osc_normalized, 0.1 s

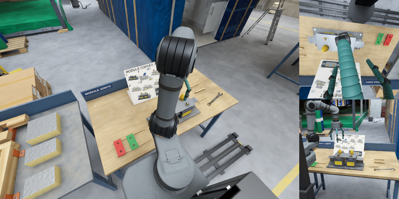R 379 -231 1114, 0 -1 -100, -75 66 -1, 128. Base. Camera 8 132 1637, 58 -31 -76, -47 -88 0

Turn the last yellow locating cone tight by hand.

done
